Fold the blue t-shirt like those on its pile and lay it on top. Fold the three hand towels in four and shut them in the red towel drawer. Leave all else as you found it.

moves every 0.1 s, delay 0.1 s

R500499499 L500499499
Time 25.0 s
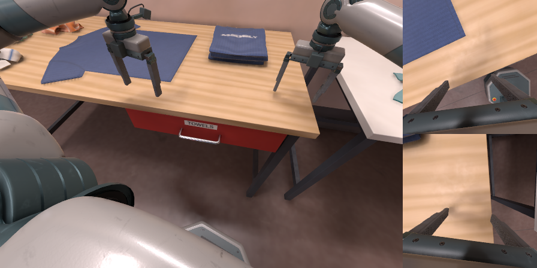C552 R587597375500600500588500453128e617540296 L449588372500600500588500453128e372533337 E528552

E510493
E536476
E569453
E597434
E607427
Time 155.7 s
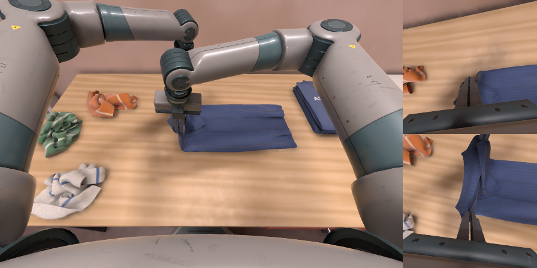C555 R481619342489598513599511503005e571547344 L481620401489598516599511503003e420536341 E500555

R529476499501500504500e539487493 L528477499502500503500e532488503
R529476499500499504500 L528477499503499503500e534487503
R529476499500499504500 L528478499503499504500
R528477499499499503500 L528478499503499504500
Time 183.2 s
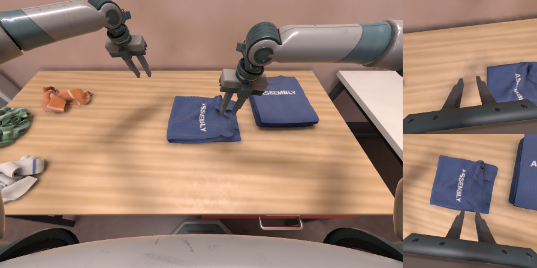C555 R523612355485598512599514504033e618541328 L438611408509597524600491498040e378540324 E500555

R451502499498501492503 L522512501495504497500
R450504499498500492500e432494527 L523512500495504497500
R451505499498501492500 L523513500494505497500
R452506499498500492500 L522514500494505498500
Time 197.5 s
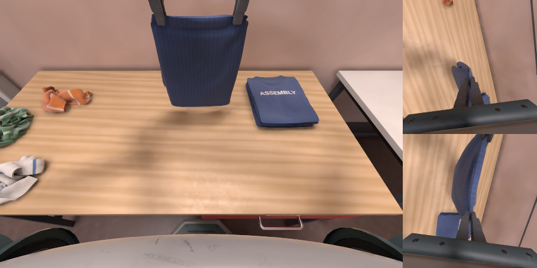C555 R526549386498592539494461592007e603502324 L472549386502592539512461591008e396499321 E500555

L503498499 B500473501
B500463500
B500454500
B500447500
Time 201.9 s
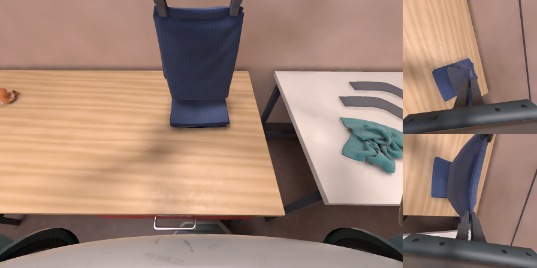C555 R525548403498590543494457590007e597505329 L471549402502590543512457589008e401502325 E500555

R497498546506500500500 L497498546507500500500e519510513
R497498546506500500500 L497498546507500500500e520511513
R497498546507500500500 L497498546507500500500e521512513
R498498546507500500500 L498498546507500500500e523512513
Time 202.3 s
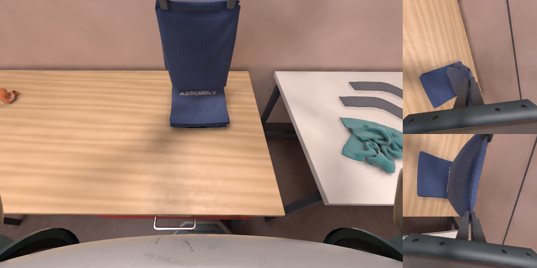C555 R524548418498588548494452588007e589507332 L470549418502587548512452587008e406504328 E500555

R498499545507500499500 L498499546507500500500e525513513
R498499545507500499500 L498499545507500500500e526514513
R498501544508500500500 L498501544507500500500e527515513
R498504543508500500500 L497504543507500500500e527517513
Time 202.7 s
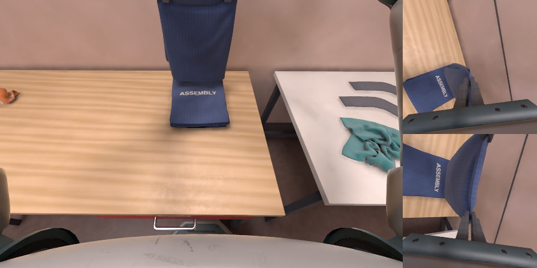C555 R523548433498585553494447584007e581509335 L470548433503584554512446584008e413507332 E500555

R498508540508500500500 L498507540507500500500
R499510537507500500500 L498510537507500500500
R499511532507500500500 L499511532507500500500
R499511527506500500500 L499511527506500500500
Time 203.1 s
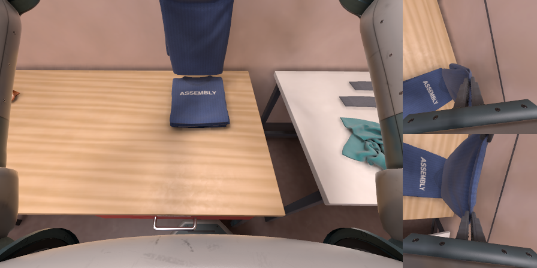C555 R523551447498581559494441581007e572514338 L469551446503581559512441580008e421512336 E500555

R499509522506500500500 L499510521505500500500
R499508516 L499507516505500500500
R500504510 L500505510
L500501504
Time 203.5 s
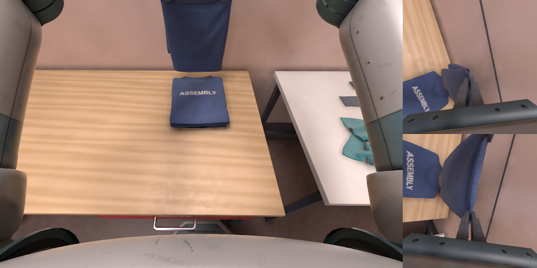C555 R522554455498578563494437577007e566518340 L468555455503578563513437577007e425517338 E500555

L500499500
hold
hold
R500499498501500500500
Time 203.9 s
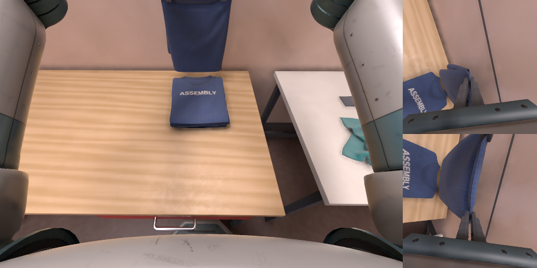C555 R522555457498577564494436577007e565519340 L468555456503576564512436576007e426518338 E500555

hold
hold
hold
hold
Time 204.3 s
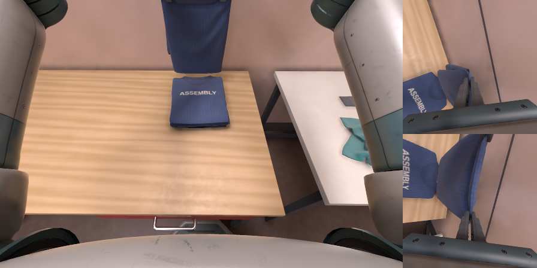C555 R522555457498577564494436577007e565519340 L468555456503576564512436576007e426518338 E500555

hold
R500503495 L500503496
R499508493501500499500 L499509493
R500515489 L499516489
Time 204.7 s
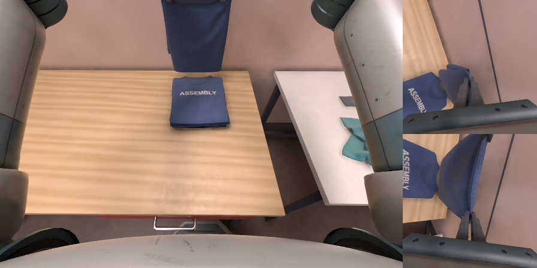C555 R522555457498577564494436576007e566519340 L468555456503576565512436576007e425518338 E500555

R500520486 L500520486e487506501
R501522480 L500523481
R501523475e526506499 L501523475
R502523470e528505498 L501523470
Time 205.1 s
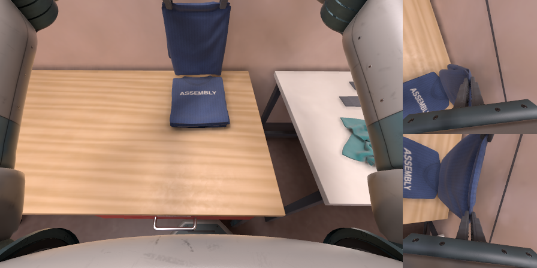C555 R522561453499576565494435576007e572521340 L468562453503576565512436575007e420519337 E500555

R501523468e528505496 L501522467
R500522467e525505496 L500522467
R500523467 L500523467499500500500
R501524468 L501523468
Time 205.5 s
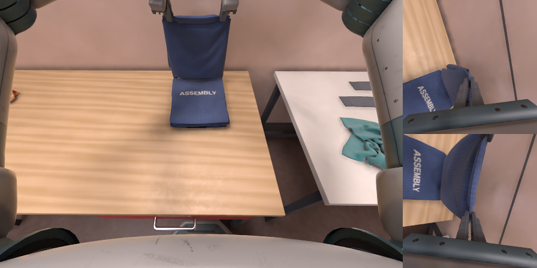C555 R522569444499576565494435576007e582522339 L468569444503576565512435575007e410520335 E500555

R502525469 L501524469
R501525470499500500500 L501524470
R501525470 L501525469499500500500e487506497
R501525470498500500500 L501525470498500500500
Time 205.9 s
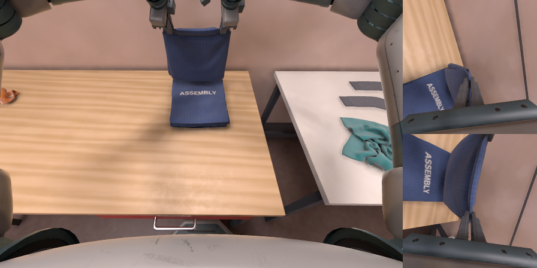C555 R522577435499576565494435576007e590523337 L469577434503576565513436576007e403521334 E500555

R502525470 L501525470
R501525470 L501525470
R502526471499500500500 L501526470
R501526470e510508498 L501525470499500500500
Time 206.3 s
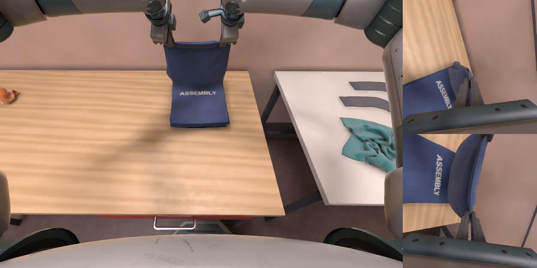C555 R523585425499577564494436577007e595526336 L469586425503577563513437576007e398523332 E500555

R501526470498500500500e510509498 L501525470
R501525470e510510498 L501525470498500500500
R501525471e508512499 L502525470
R501526471 L501525471
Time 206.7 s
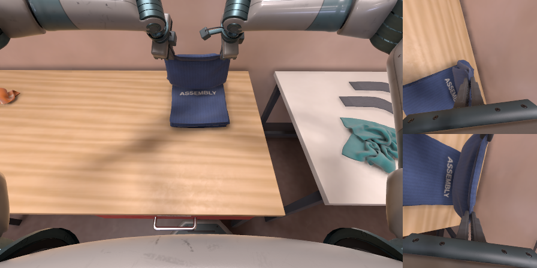C555 R523594416499578563494437578007e599529335 L469594416503578563512437577007e395527331 E500555

R502525471499500500500 L501526471
R501526470 L501526470499500500500e491525500
R501526470 L501526470e492535501
R501526470499500500500 L501525470e490541500
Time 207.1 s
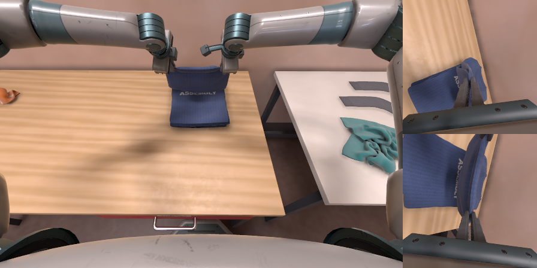C555 R523602407499578562494438578007e602533335 L470602407503578562513438578007e392531331 E500555

R501526471 L500525471499499500500e491541499
R501525471 L501525471e491542499
R501525471499500500500 L501525471499500500500e493542497
R501525471 L501525471e494543496
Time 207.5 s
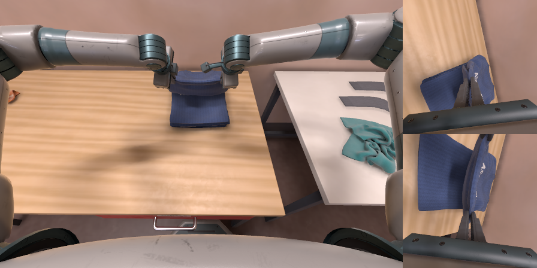C555 R524611398499579561495439579007e604537335 L470611398502579561512439578007e389543331 E500555

R501527470 L501526471e495543495
R501526471 L501526471e497545494
R501526471 L501526471e496545492
R501526472 L501526471e498546491
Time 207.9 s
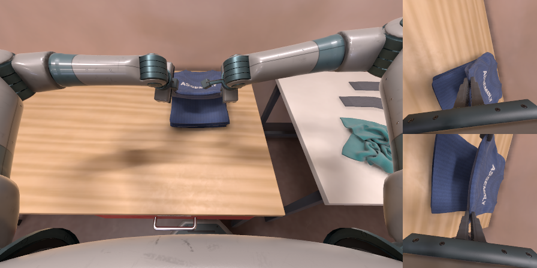C555 R524620389499579561495439579007e605543335 L470620389502580560513440579007e386557329 E500555

R501526472 L501526472e497546489
R501525474 L501525474e500544489
R501522477 L501522477e500542488
R501519481 L501518481e501536489
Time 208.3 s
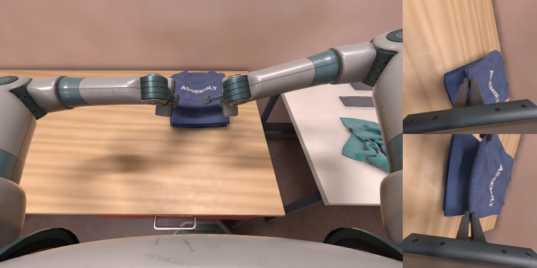C555 R524628381499579561495439579007e606549335 L470628380503580560513440579007e385572326 E500555

R501514485 L500514485e501529490
R500509490 L500509490
hold
hold
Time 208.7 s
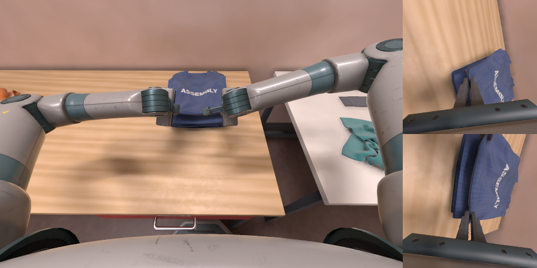C555 R524634376499579561495439579007e605553335 L471634375503580560513440579007e385582322 E500555

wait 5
R499499499
hold
hold
hold
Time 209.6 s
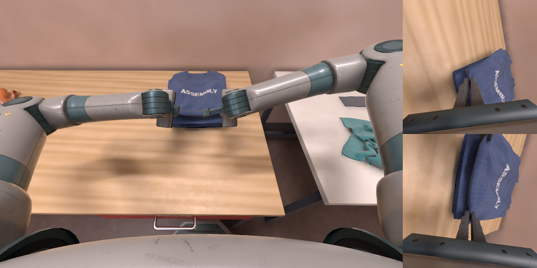C555 R524635375499579561495439579007e605553335 L471634374502580560513440579007e385583322 E500555

hold
R501499496499499500500 L500500498e500506498
R502500494 L501502497e501510497
R502501492 L501504495e502515495
R502503492 L501504494e502516494
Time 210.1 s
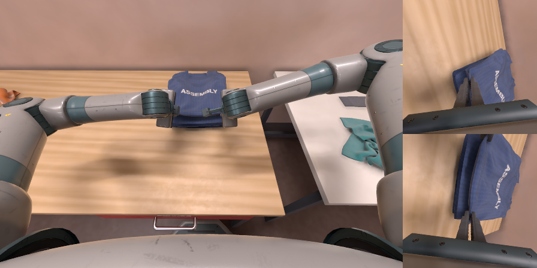C555 R524635375498580560494440580007e605553335 L471634374503580560513440579007e385584322 E500555

R501504492 L500504493e502517493
R501505492 L500505492e502517493
R501505492 L501504493e502517493
R501504493500500500521 L501504493500499500521e502516494
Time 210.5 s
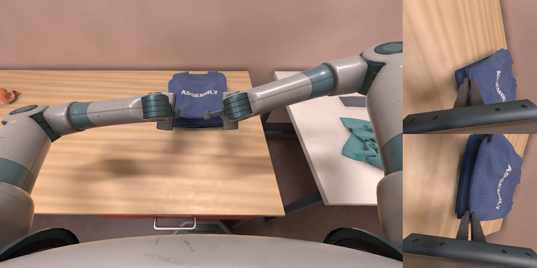C555 R525636373498580560494440580007e606554334 L471636373503580560513440579007e386589320 E500555

Le502511496
hold
L500500498500500500500
hold
